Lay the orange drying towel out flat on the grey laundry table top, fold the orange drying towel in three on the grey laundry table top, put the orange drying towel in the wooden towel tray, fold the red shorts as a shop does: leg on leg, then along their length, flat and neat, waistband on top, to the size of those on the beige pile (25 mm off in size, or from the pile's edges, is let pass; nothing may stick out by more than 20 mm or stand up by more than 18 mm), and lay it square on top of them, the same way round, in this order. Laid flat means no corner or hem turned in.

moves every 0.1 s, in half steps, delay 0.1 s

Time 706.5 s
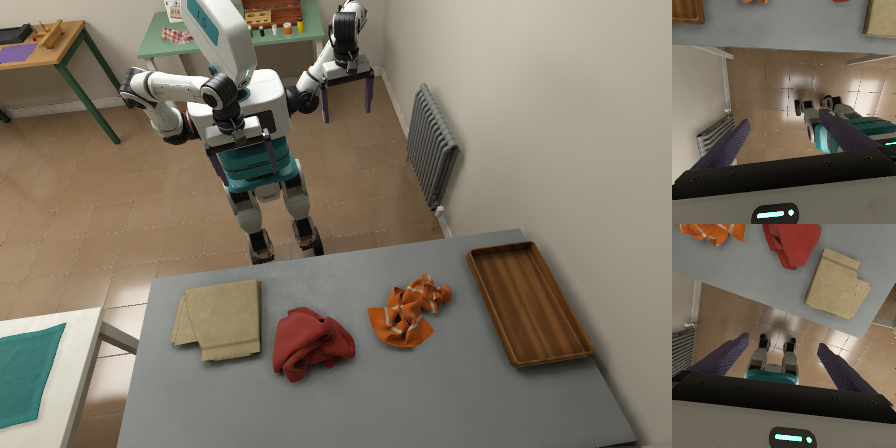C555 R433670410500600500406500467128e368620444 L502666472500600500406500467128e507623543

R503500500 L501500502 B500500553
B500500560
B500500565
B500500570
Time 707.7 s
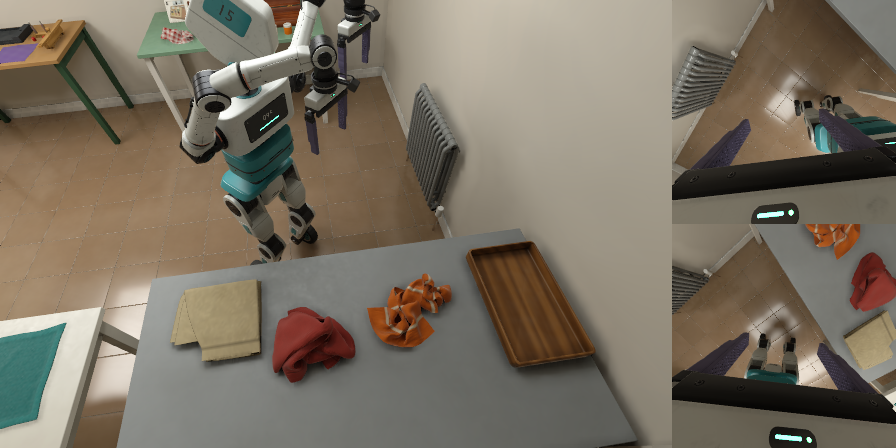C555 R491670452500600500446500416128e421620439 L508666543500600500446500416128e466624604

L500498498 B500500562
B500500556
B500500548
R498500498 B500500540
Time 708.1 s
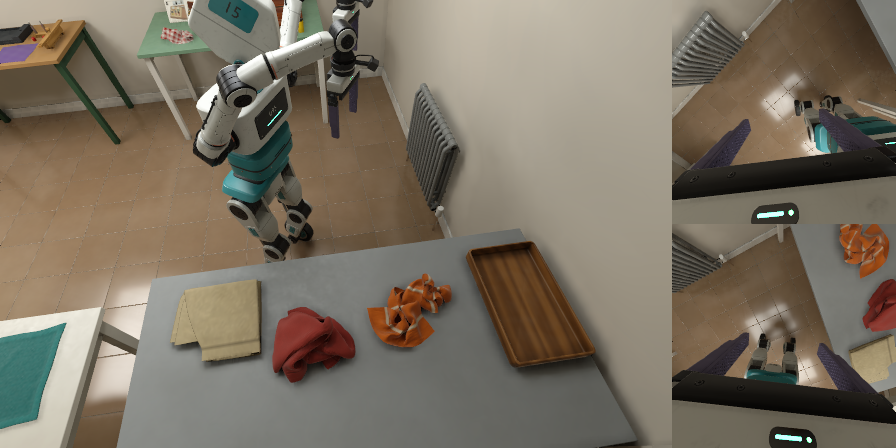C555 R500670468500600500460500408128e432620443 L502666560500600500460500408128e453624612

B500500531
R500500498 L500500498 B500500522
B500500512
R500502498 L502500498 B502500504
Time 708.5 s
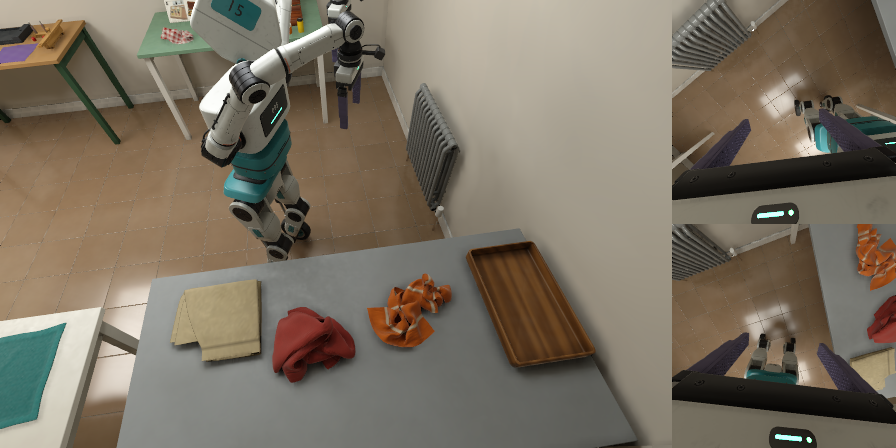C555 R505670479500600500470500405128e439620446 L497666571500600500470500405128e443623617

B507500500
B516500499
B525500499
L504502499 B534500500
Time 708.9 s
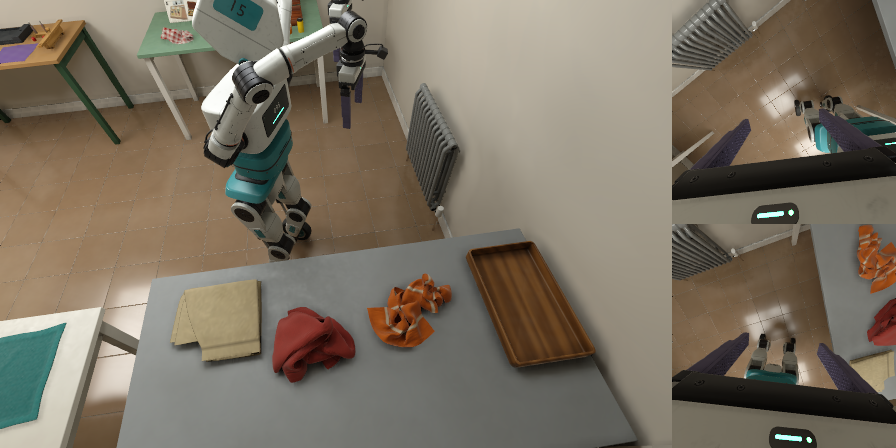C555 R507670478500600500470500405128e442620445 L499666570500600500470500405128e446623616

B542500500
B549500500
B555500500
B560500500
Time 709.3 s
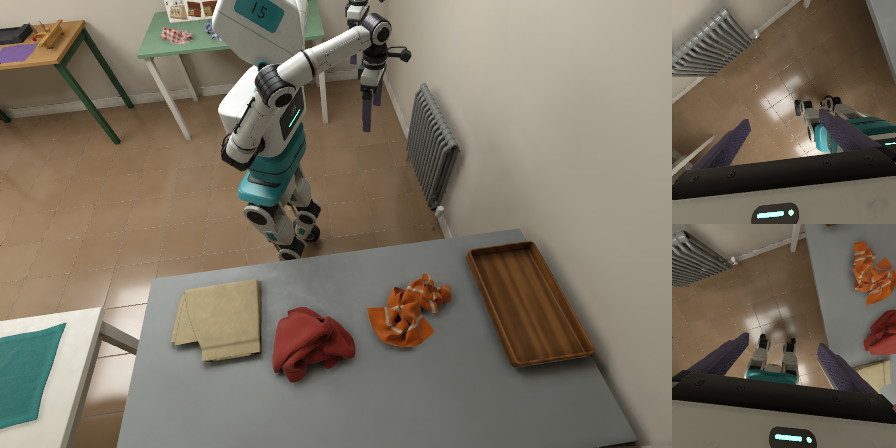C555 R524670472500600500470500405128e459620440 L516666564500600500470500405128e463623611

B563500499
B566500499
B568500500
B569500500
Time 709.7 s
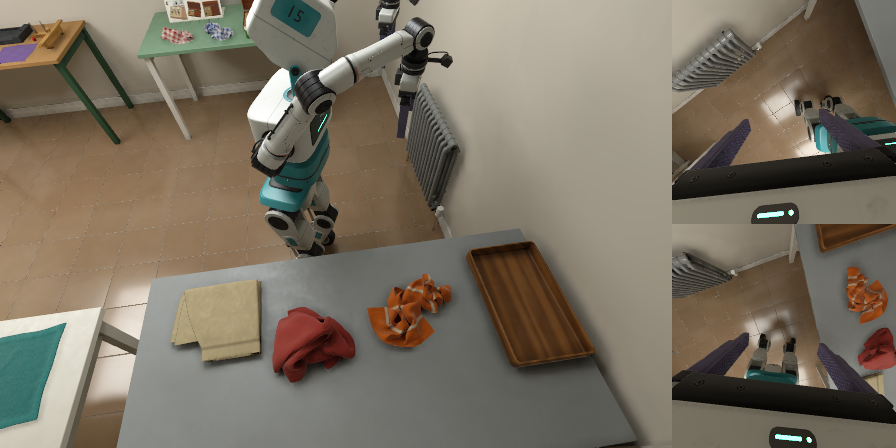C555 R554670463500600500470500405128e492620429 L547666555500600500470500405128e497623600

B568500500
B566500499
B563500499
B559500500
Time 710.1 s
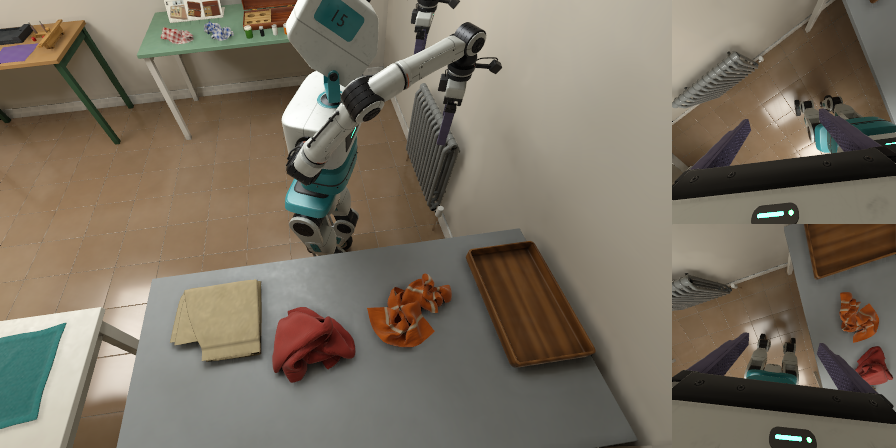C555 R580671455500600500470500405128e514620422 L572666547500600500470500405128e518623593

B554500500
B548500500
B541500500
B533500500
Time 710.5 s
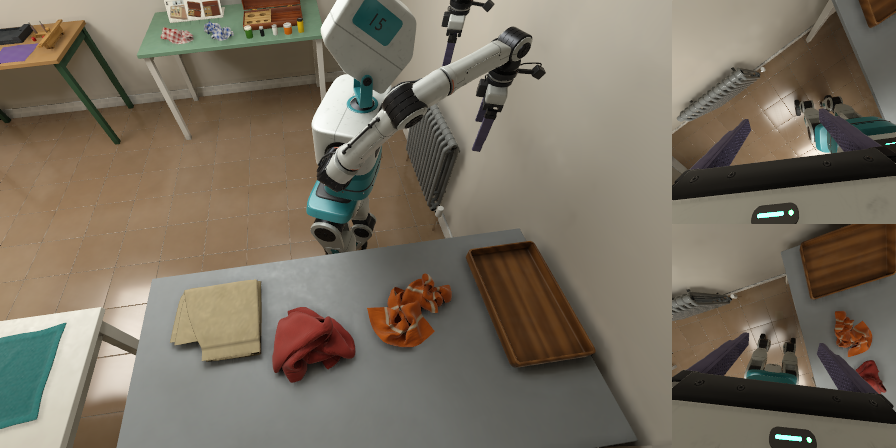C555 R605671446500600500470500405128e541620414 L598666539500600500470500405128e546623585

B525500499
B516500499
B507500500
B501500497
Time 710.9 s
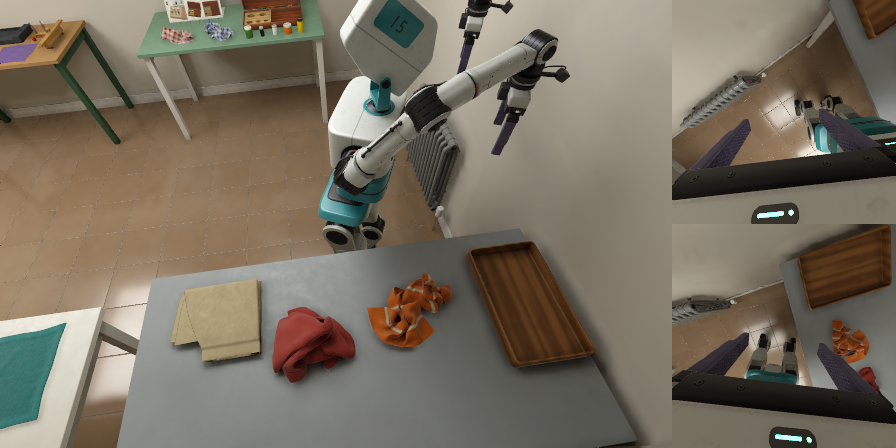C555 R614671443500600500470500405128e548620411 L607666535500600500470500405128e553623582

B499500490
B500500481
B501500472
R501500496 L503500496 B501500463
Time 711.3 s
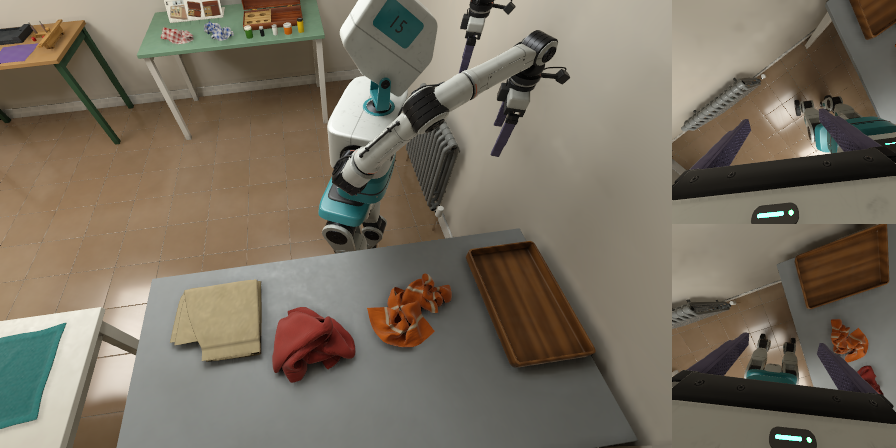C555 R612670441500600500467500406128e546620410 L608666533500600500467500406128e556623581

B500500455
B500500449
B500500442
B500500436
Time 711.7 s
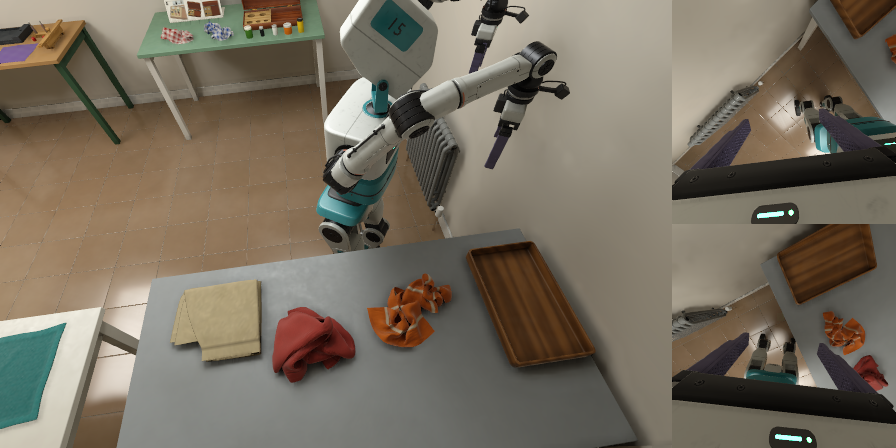C555 R606670427500600500455500411128e536620406 L614666519500600500455500411128e569623574

B500500431
L500500498 B500500427
B500500424
R500500498 B500500421
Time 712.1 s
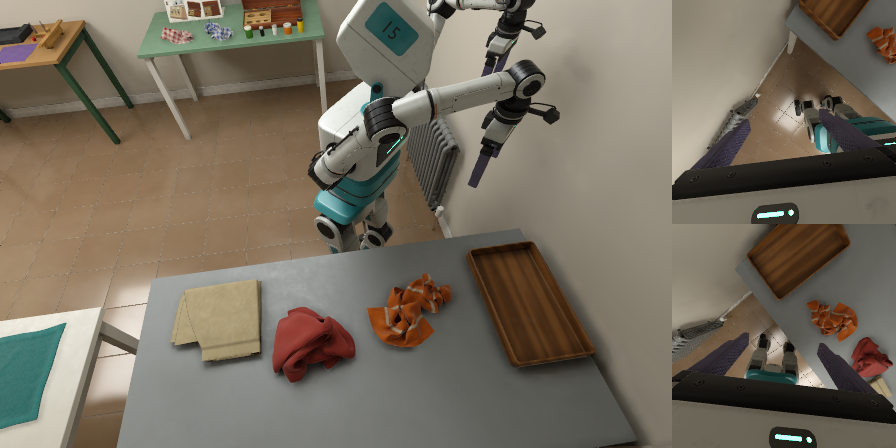C555 R593670408500600500437500422128e520620402 L620666497500600500437500422128e587623560

B500500419
B500500419
B500500420
B500500421
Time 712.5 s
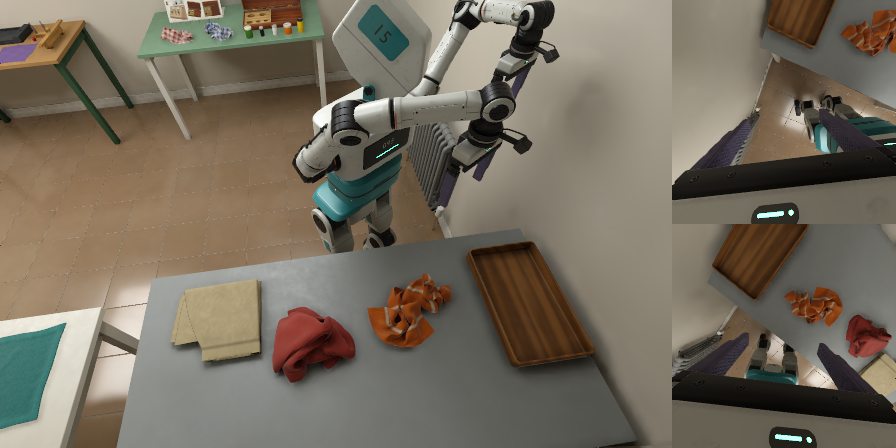C555 R573670390500600500420500440128e500620402 L620666469500600500420500440128e604623539

B500500423
B500500427
B500500431
B500500436
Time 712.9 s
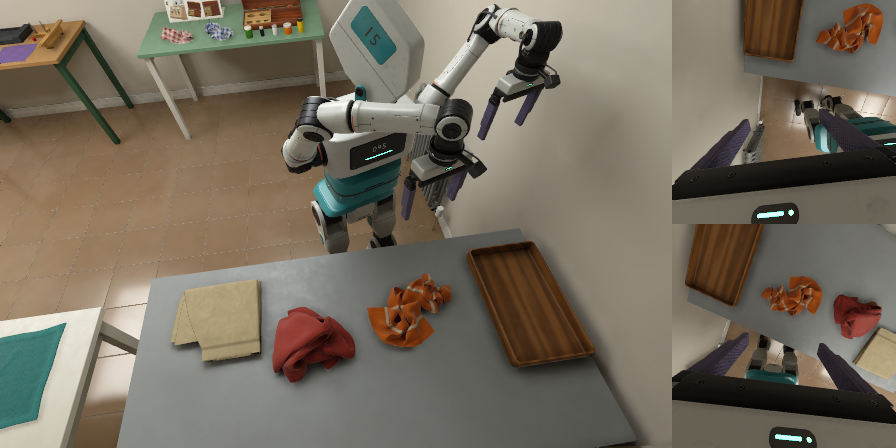C555 R550670378500600500408500460128e482620407 L614666444500600500408500460128e614623515

B500500442
R501500501 B500500448
L501500501 B500500455
B500500463
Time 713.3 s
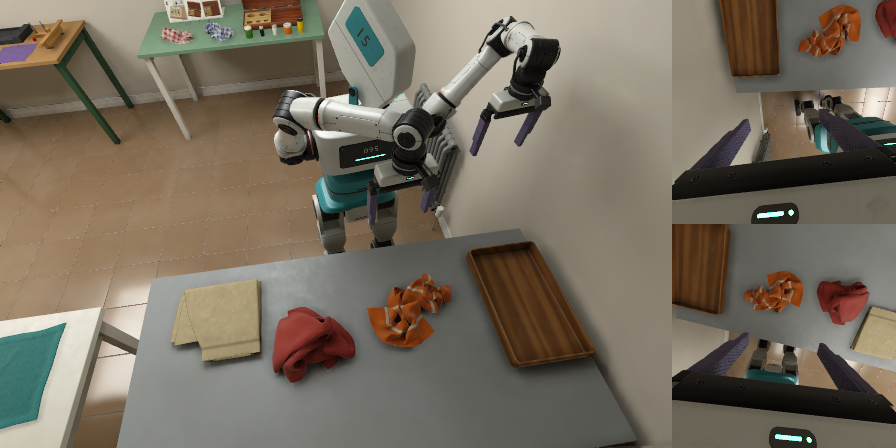C555 R528670373500600500402500479128e467620415 L605666424500600500402500479128e619623492

B500500472
L500500503 B500500480
R502500501 B500500489
hold
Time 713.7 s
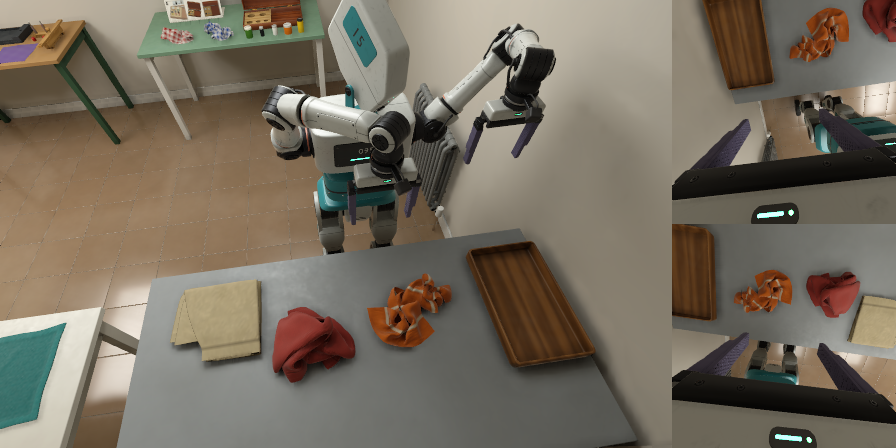C555 R520670372500600500401500487128e463620418 L600666418500600500401500487128e620623486

hold
hold
hold
E499501
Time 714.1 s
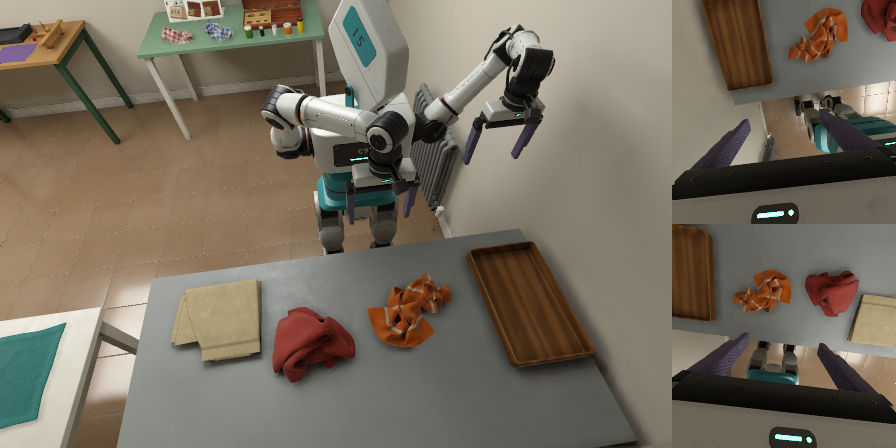C555 R520670372500600500401500487128e463620418 L600666417500600500401500487128e620623486

E486511
E462530
E439548
E431554
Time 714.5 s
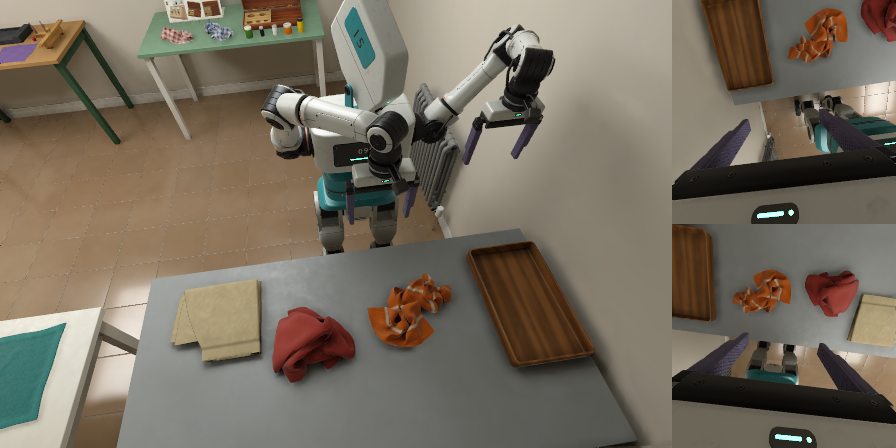C555 R520670372500600500401500487128e463620418 L600666417500600500401500487128e620623486

E447541
hold
hold
hold
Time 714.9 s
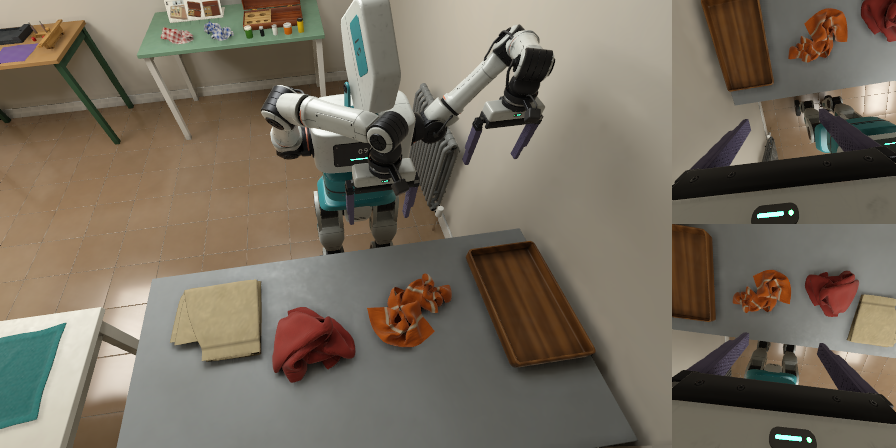C555 R520670372500600500401500487128e463620418 L600666417500600500401500487128e620623486

hold
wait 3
R502500501
R506502502501502498500
R512508502502506494500
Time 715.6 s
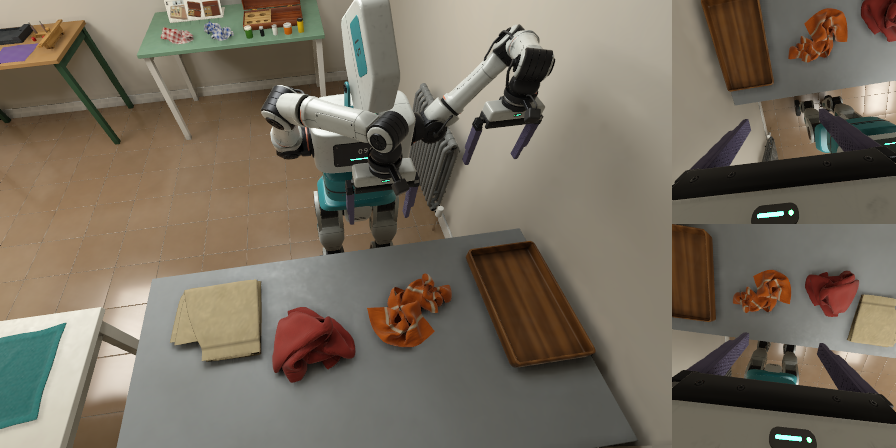C555 R520670372501600500401501488128e463620418 L600666417500600500401500487128e620623485

R520512502505510491500
R528514505506514487500
R536516507507518483500
R543518511510522480500
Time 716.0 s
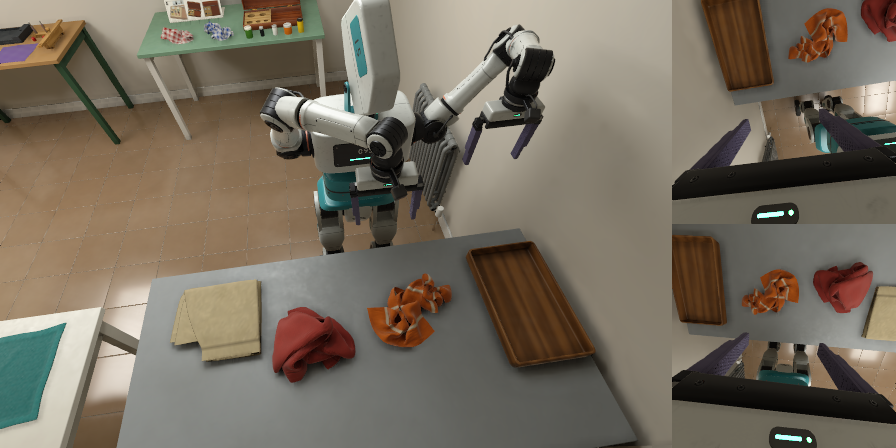C555 R525673373508600503400508496128e462621417 L600666417500600500401500487128e620623485

R550520514515526478500
R556518515519532474500
R562516517523536474500
R565510518527540473500
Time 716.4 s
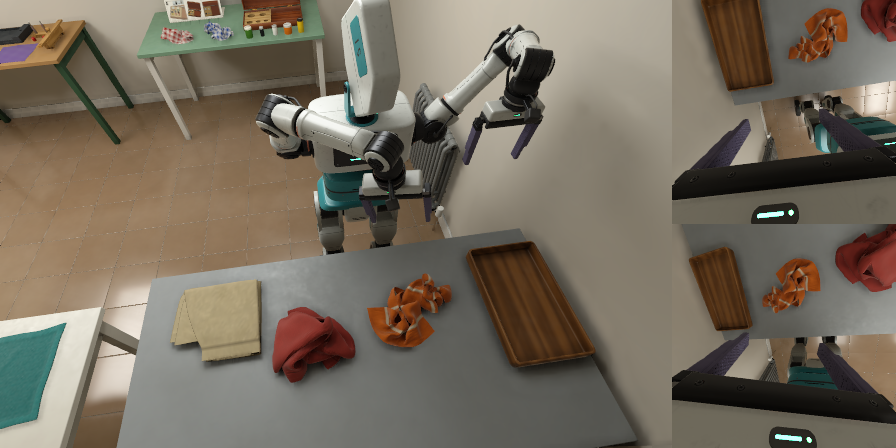C555 R537677376527596511405525520128e459623414 L600666417500600500401500487128e620623486

R571506520534546471500
R573500523541550471500
R571492520547554471500
R570486516553558471500
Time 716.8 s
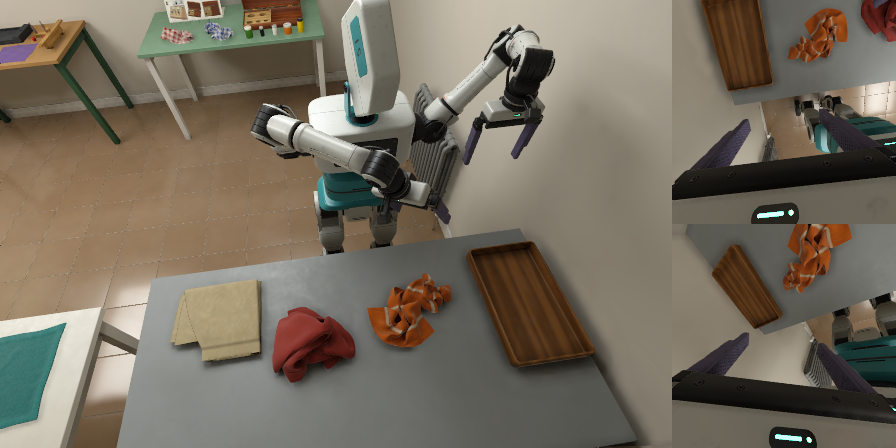C555 R554678381556580523430530565128e455627408 L600666417500600500401500487128e620623486

R568480511561560473500
R564474503570562476500
R558470495579564476500e471530472
R549470484584566478500e467532473
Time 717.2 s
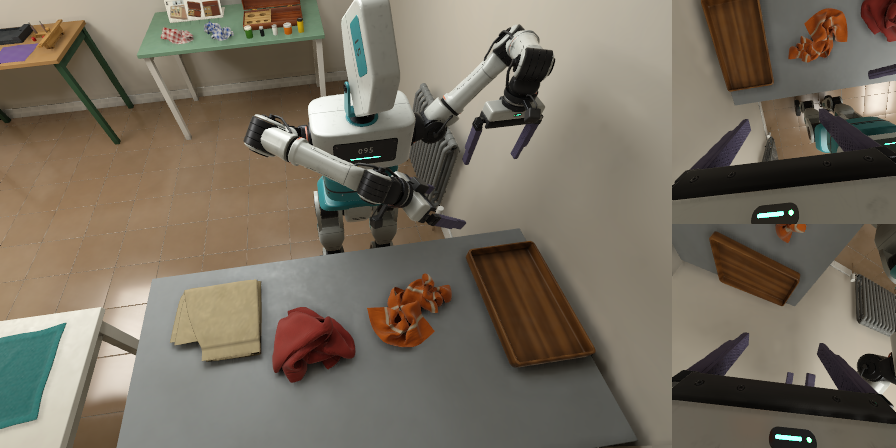C555 R568672382580554525473495596128e450632404 L600666417500600500401500487128e620623486

R538472472590566480500e470532476
R528478463598564482500e471532478
R519490453603564484500e471534478
R507502444605562485500e471534480
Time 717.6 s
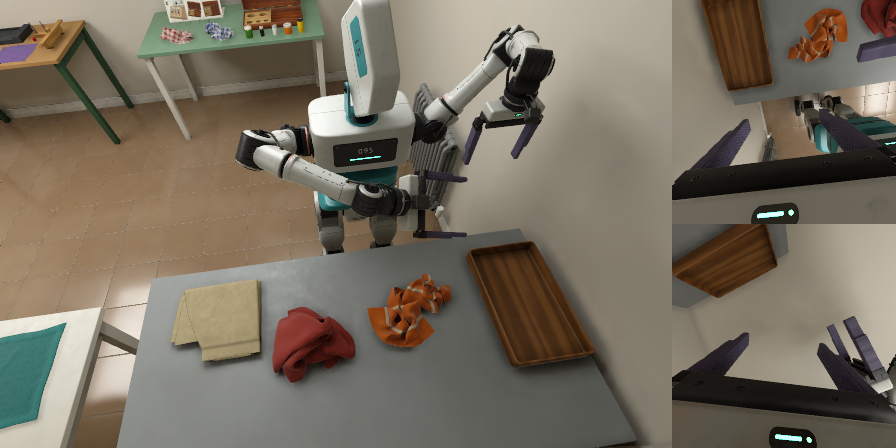C555 R575668374595528511513430571128e443639399 L600666417500600500401500487128e620623486

R494514437609562486500e471534480
R484532436610562489500e470536482
R473550439610562489500
R463568444610562489500
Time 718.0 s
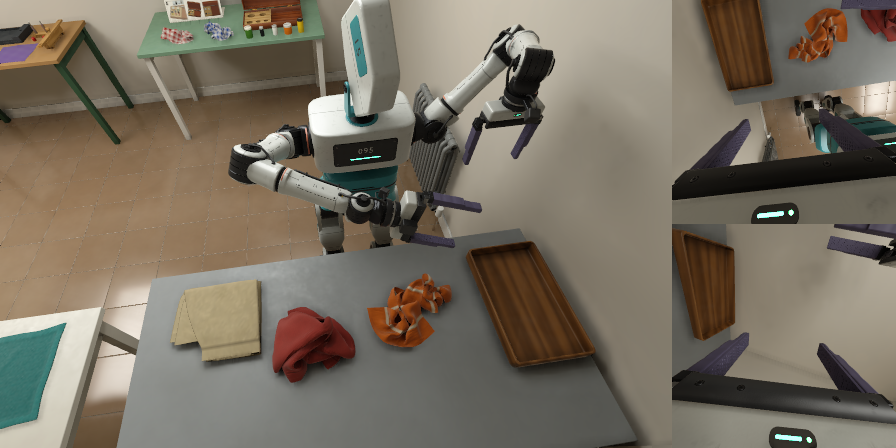C555 R573673362597521487520402498128e439644396 L600666417500600500401500487128e620623485

R453582450610562489500
R444596453608566490500e476536488
R437606455600570494500
R432606458589570497500
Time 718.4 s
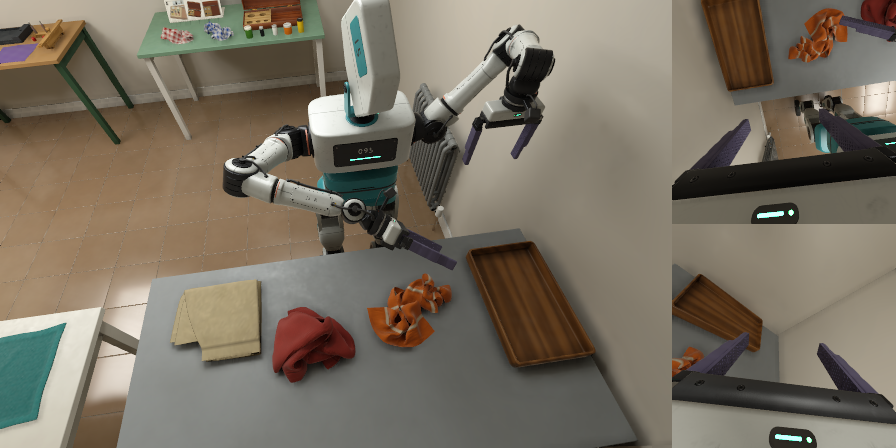C555 R562692351586534463491438422128e432653393 L600666417500600500401500487128e620623485

R429600459575568501500
R431590459561564507500e506532487
R434580464550560509500e509536486
R433576475544554512500e511536487
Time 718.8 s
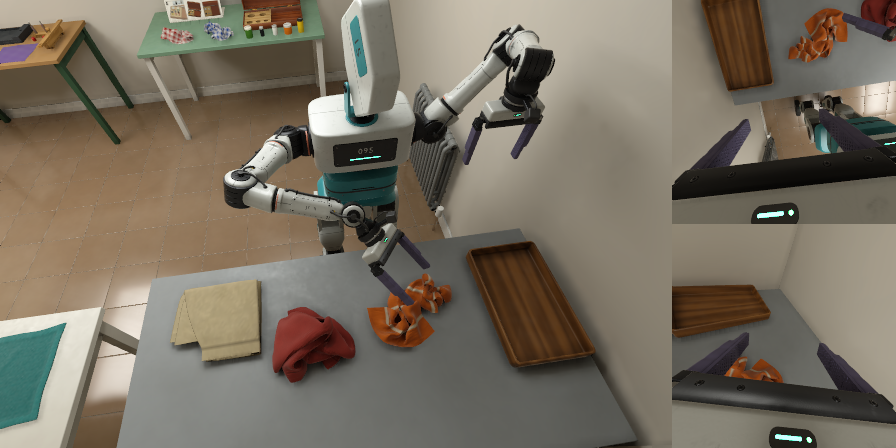C555 R545715342560562449444487418128e431663390 L600666417500600500401500487128e620623486

R431570485540550513500e510534488
R432566497538548514500e512532489
R433562506536544513500e511530491
R436556516533540515500e509530492
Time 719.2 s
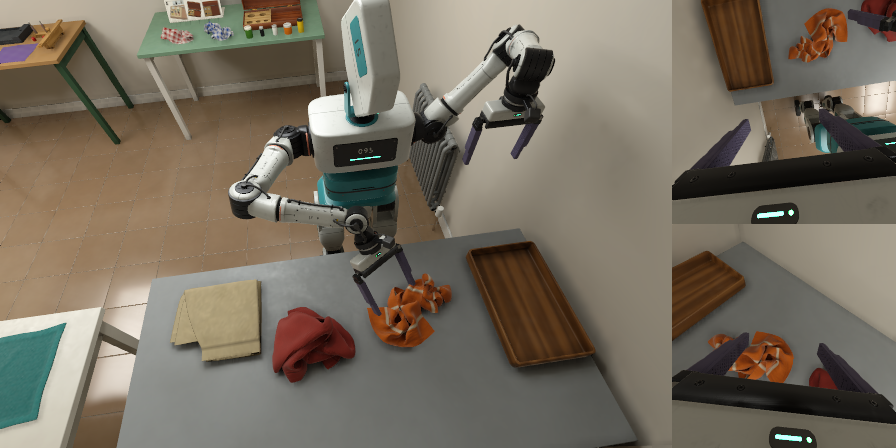C555 R532728341538579452421500439128e433669388 L600666417500600500401500487128e620623486

R440550523531538514500e506530494
R445546527529536513500e508528494
R449542528529532513500e506526495
R453538529528528511500e503524497
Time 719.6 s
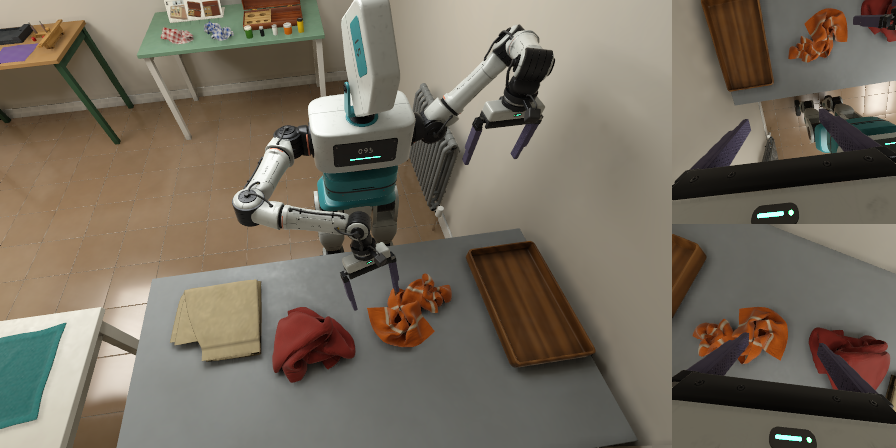C555 R519739346517592465407504464128e434675386 L600666417500600500401500487128e620623485

R458532527522526509500e501522498
R465526525518522510500e503516499
R474520521517516507500e503514499
R483514515511512506500e503512499
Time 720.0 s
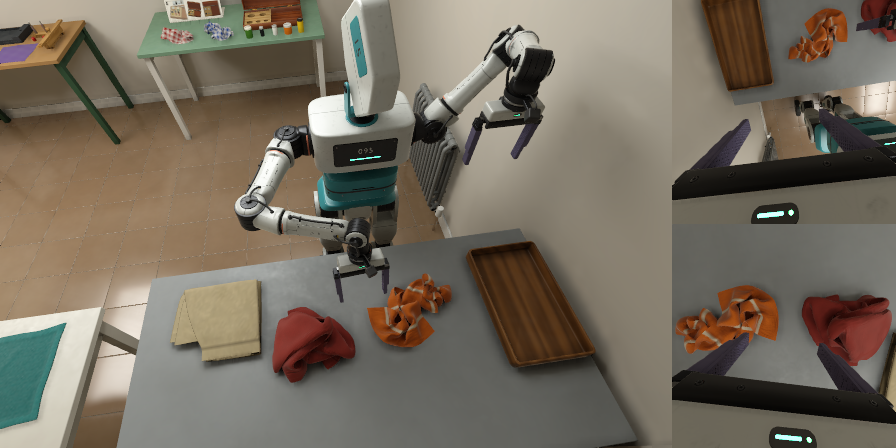C555 R510746352505597478402501482128e434680386 L600666417500600500401500487128e620623486

R489508509507508504500
R494504505
hold
hold
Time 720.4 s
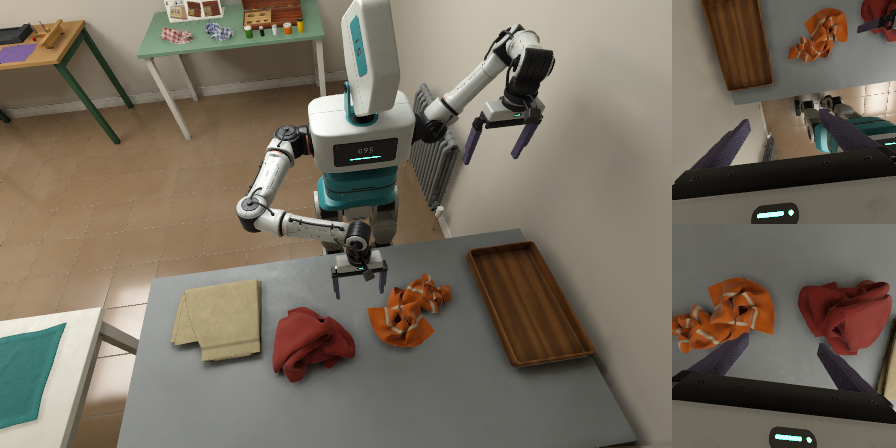C555 R508747353502599483401500487128e435682386 L600666417500600500401500487128e620623486

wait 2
L499502497499496504500
L495506494495490509500
L493508489493484515500
L488510486492480520500e513514512
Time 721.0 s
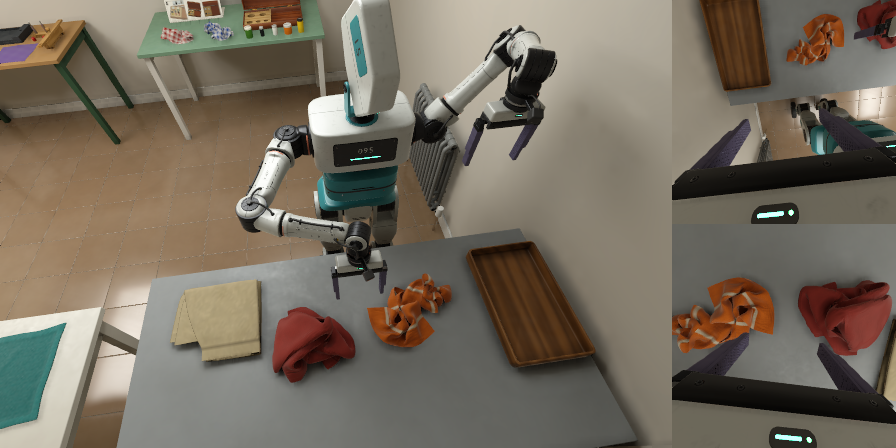C555 R508747353502598483401500487128e435681386 L599667416495600498402495482128e621624486

L483510480490474526500e514516517
L481510475490466532500e519522519
L480508471490462539500e525528520
L478502464491456548500e529534522
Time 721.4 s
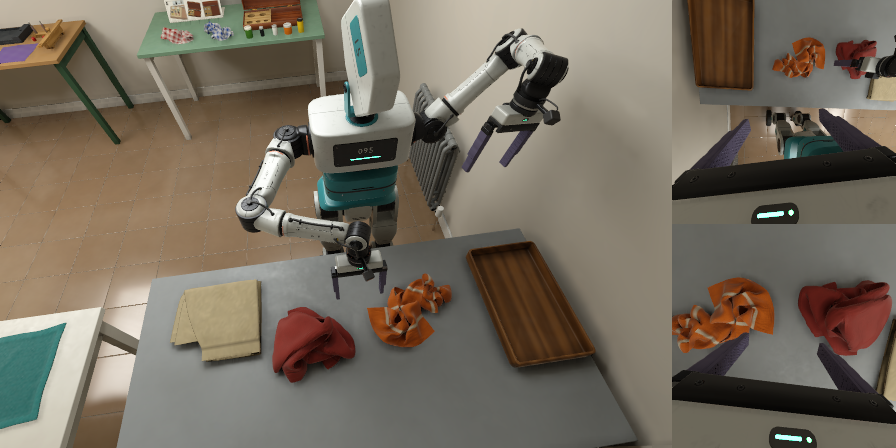C555 R508747353502598483401500487128e435682386 L596669412476596487412473462128e625628490

L473494458493452555500e531540522
L473488452496448560500e533546521
L475480446502444568500e535552522
L481472442507442578500e536558518
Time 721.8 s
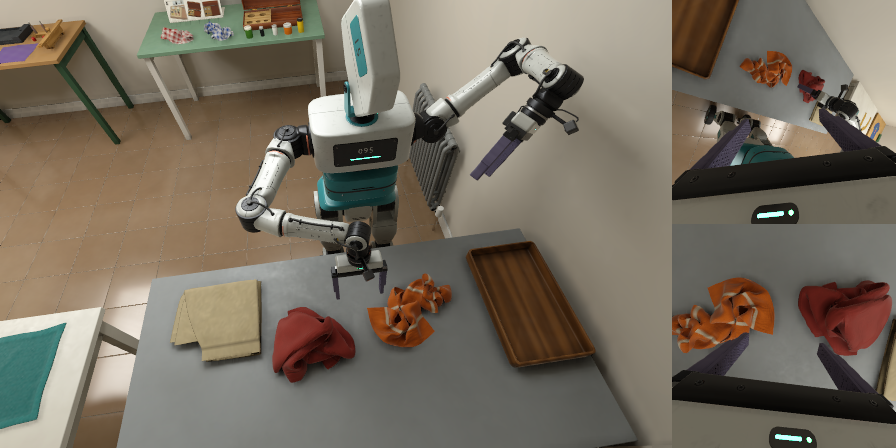C555 R508747353502598483401500487128e435681386 L589667400442574466459437434128e633639495

L488464438513442586500
L498458434521442593500
L510456430530446599500e534572504
L521458425535450608500e533576494
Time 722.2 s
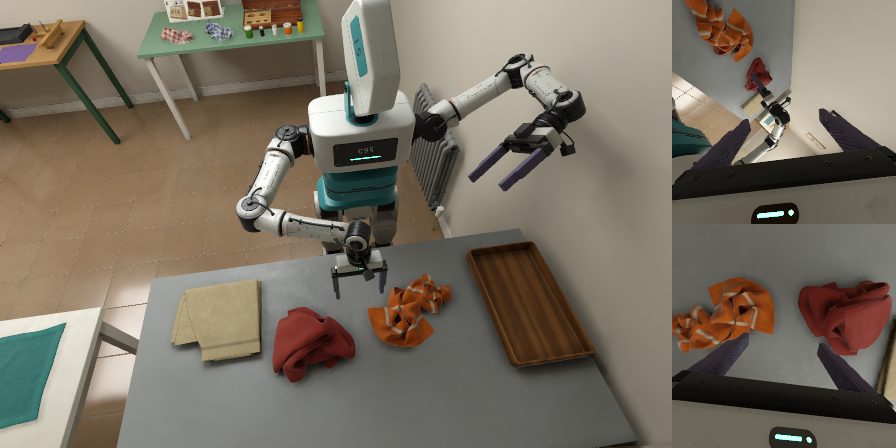C555 R508747353502598483401500487128e435681386 L588659388425538446526443422128e639649497

L531468422544456612500e531576489
L538484418551462617500e527572481
L542504415558466621500e524574472
L538530411565472621500e520574462
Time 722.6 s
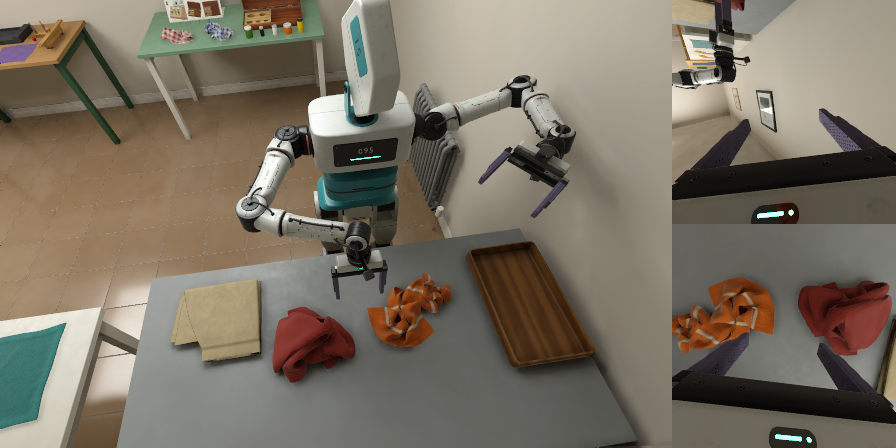C555 R508747353502598483401500487128e435682386 L595654370431496428571518432128e646666494

L526558410569480620500e517566453
L509586413576484618500e514560448
L488614419581486616500e508560442
L466636428585486609500e504554434
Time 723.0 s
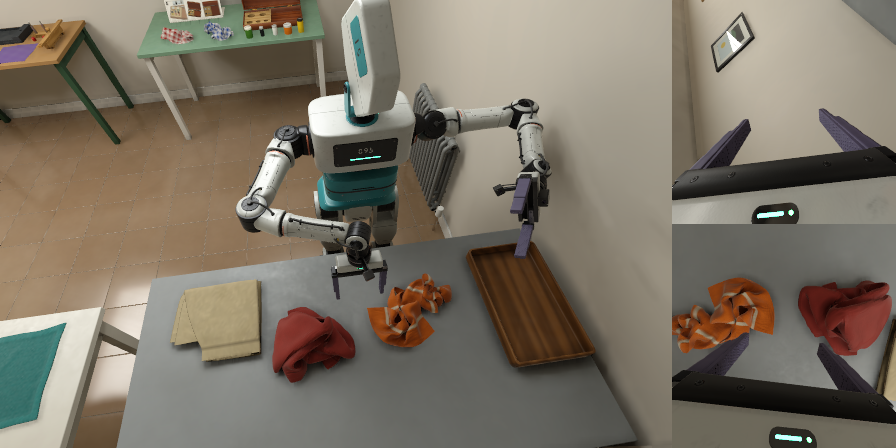C555 R508747353502598483401500487128e435682386 L599669351453487413522594474128e649681484

L445656441588486599500e500542427
L426674454593484590500e493536416
L430674463590478572500e488532412
L443662476581476549500e481522412
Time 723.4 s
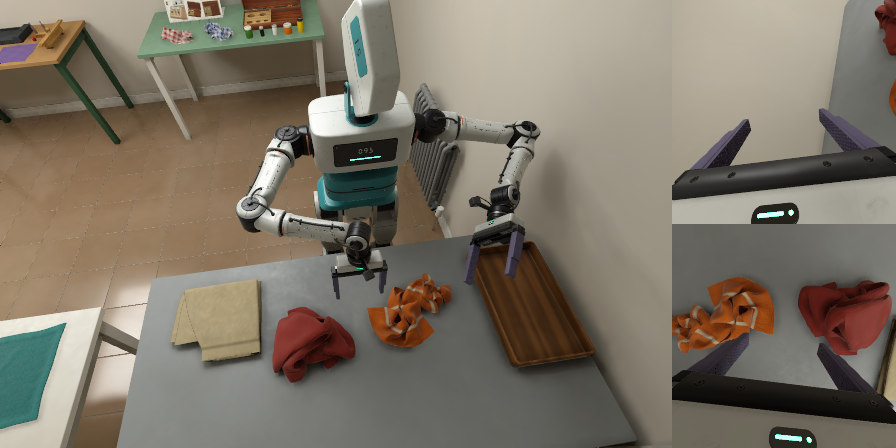C555 R508747353502598483401500487128e435682386 L587703339463517409454582535128e649691469

L462644482572476525500e479508414
L478624483563478505500e470504409
L490604484557482493500e468498415
L497586489550488486500
